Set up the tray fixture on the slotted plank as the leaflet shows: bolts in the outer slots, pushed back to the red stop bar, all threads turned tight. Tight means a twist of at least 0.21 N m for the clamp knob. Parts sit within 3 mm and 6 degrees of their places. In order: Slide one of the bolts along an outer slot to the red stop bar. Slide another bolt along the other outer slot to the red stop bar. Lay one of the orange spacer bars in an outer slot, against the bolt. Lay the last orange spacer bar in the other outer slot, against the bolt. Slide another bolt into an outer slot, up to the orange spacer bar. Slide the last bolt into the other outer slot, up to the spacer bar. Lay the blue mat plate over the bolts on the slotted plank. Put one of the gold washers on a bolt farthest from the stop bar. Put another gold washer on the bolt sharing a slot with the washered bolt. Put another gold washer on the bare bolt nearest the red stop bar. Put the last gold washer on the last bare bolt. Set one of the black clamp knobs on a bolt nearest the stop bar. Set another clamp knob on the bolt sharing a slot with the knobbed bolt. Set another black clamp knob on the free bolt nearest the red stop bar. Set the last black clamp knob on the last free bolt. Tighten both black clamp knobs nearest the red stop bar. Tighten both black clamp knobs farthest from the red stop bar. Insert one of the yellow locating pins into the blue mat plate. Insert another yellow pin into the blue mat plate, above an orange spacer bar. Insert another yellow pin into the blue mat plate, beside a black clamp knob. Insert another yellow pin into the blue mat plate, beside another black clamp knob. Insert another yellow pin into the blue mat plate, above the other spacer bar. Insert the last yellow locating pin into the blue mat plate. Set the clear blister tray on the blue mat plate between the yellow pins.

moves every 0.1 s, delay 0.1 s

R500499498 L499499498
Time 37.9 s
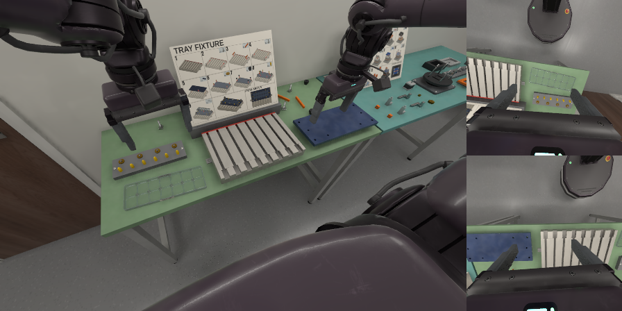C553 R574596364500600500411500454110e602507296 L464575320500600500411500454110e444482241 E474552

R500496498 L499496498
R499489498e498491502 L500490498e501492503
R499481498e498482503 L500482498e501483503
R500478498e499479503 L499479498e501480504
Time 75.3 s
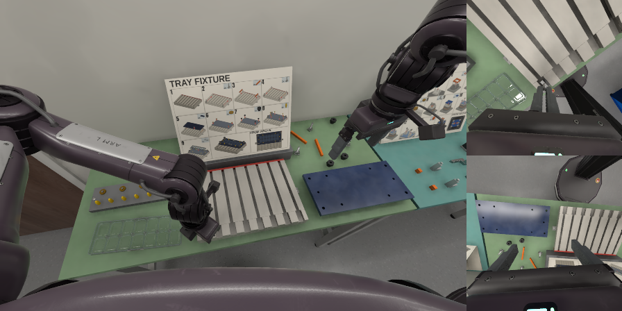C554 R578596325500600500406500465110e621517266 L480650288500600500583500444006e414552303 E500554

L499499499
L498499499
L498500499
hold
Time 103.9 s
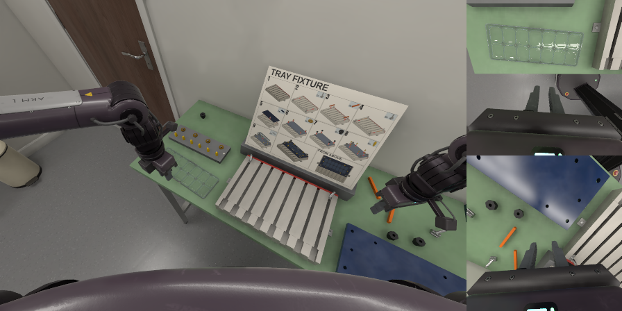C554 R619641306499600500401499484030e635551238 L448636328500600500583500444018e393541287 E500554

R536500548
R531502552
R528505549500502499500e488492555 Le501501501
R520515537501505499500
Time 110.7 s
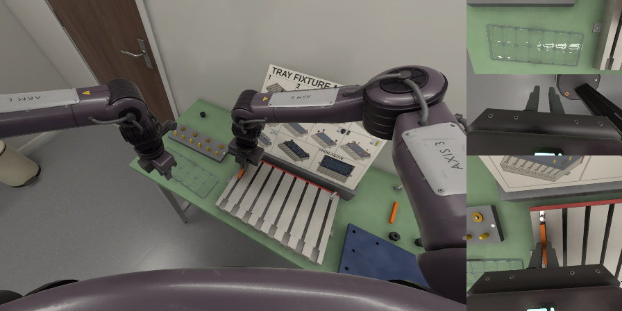C554 R513653346500600500587500451008e569548311 L448635327500600500583500444018e393540286 E500554

hold
R502500499
R503500499
hold
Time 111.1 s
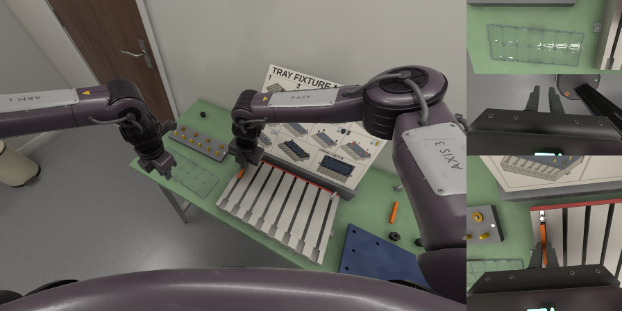C554 R513653346500600500587500451008e569548311 L448635327500600500583500444018e393540286 E500554

hold
R501499498
hold
R501500498
R501501498
R501503498
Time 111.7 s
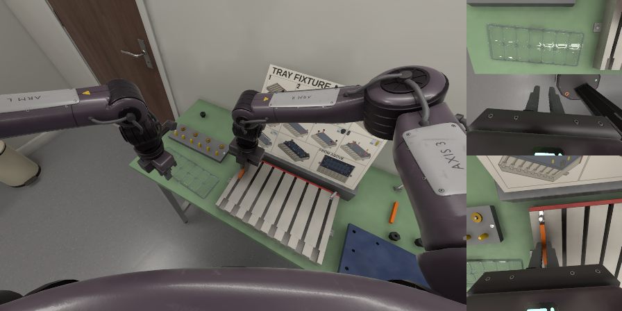C554 R513653346500600500587500451008e569549311 L448635327500600500583500444018e393540286 E500554

R500504498
R500505498
R501504499
R501503499
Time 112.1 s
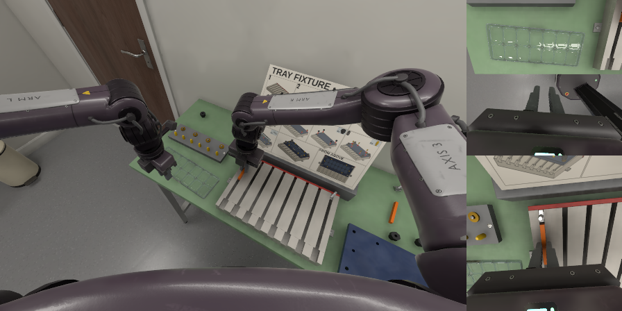C554 R513655346500600500587500451008e569550311 L448635327500600500583500444018e393540286 E500554

hold
hold
R501499499500500500510
hold
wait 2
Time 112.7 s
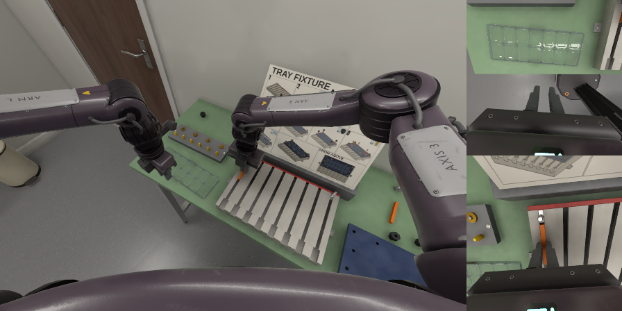C554 R513656346501600500587500451008e568550311 L448635327500600500583500444018e393540286 E500554

hold
hold
hold
R501489499500501500500
R501473499500503500512
